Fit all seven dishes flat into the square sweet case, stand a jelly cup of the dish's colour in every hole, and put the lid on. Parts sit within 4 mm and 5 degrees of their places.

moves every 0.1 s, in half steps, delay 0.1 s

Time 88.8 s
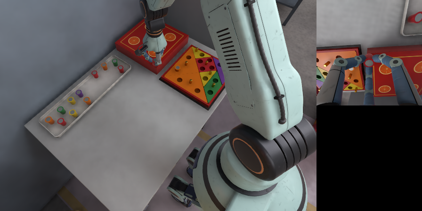C562 R499659392500600500468500595019t500482645i515508645m485508645e522531339

R607500527501488498500
R609500528498488499500
R607500527498488499500
R608500525501488498500
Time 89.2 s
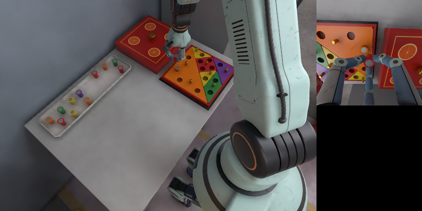C562 R522659397499600499459500591019t500482645i515508645m485508645e533529343

R608502525501488498500
R608504525500488497500
R608508525500490497500
R599520524501492498500
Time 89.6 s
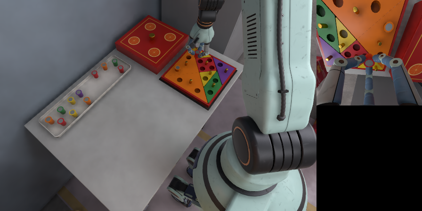C562 R546660403499600499451500587019t500482645i515508645m485508645e544530347

R588534523501494498500
R555540513
R518536506
R502522501
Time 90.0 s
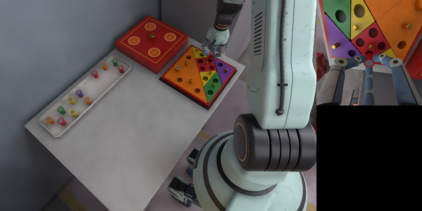C562 R561667407500600499448500585019t500482645i515508645m485508645e553535353

R498508499
hold
hold
hold
hold
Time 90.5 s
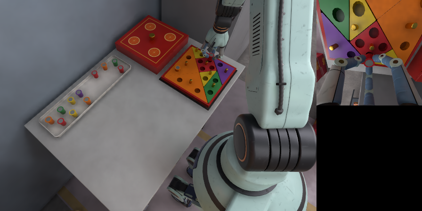C562 R561669407500600500448500585019t500482645i515508645m485508645e553537354

hold
R499504502
R498508503
R499508502499500502500
R500508500
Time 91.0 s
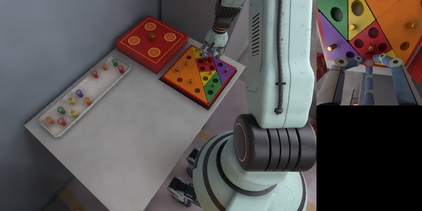C562 R561670407500600499448500585019t500482645i515508645m485508645e553538355

R502512501
R500516500
R500516500
R500516500
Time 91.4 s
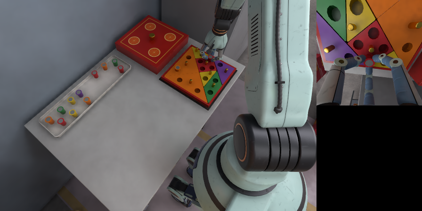C562 R561672407499600499448501585019t500482645i515508645m485508645e553539356

hold
hold
R500500500
hold
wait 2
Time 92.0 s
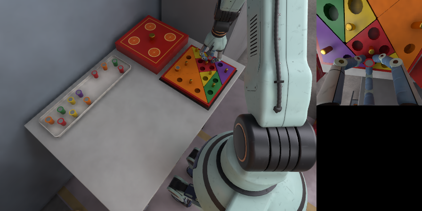C562 R561674407499600499448500585019t500482645i515508645m485508645e553541357

R500498500t500504499i495497498m505497498
Rt500499500i499500500m501500500
R500498500t500498500i502501500m498501500
R500498500t500496500i504502500m497502500
R500496500t500495500i505503500m495503500
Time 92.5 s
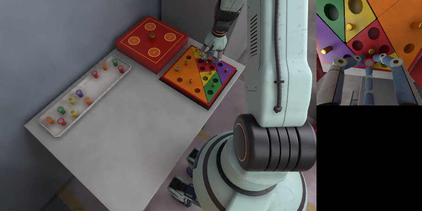C562 R561674407499600499448500585023t500480646i517509646m483509646e553541357

R500492500t500495500i505503500m495503500
R500480500t500496501i504503501
R494466498
R468452486m499501501
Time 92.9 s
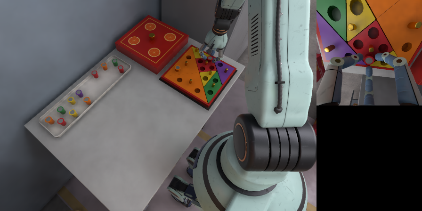C562 R561670407499600499448500585035t500474646i522513646m478512646e553539356

R436450472i499500500m500501500
R412464465500498500500t500504499i495497499m504498499
R400482461500496500500t500501500i500499500m501500500
R398494459500494500500t500504499i496498499m504498499
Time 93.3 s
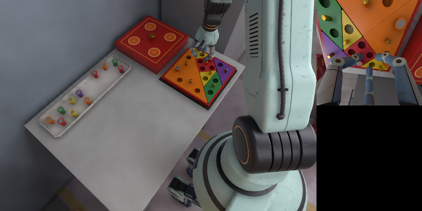C562 R546662401500600500447500585032t500475646i520512646m479512646e547531348

R397498458499494502500t500499501i501501501m499501501
R397498458499496502500
R398500457499496502500m498501501
R397500458499494502500t500499500
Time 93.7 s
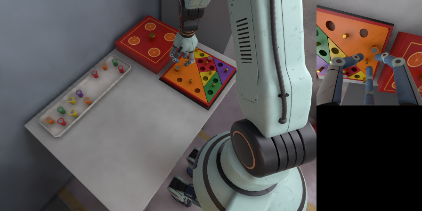C562 R524661392500600500444500583033t500475647i521512647m479512646e535528342

R397500458499494502500
R397500458499494502500i501500500
R398500457499494502500
R398500457500494500500
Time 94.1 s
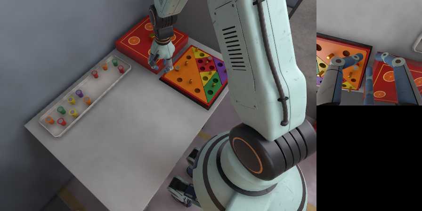C562 R501661383500600499440501580034t500475647i521512647m479513647e524528337

R397500458
R397500458499496502500
R397500458500494503500
R397500458500494503500
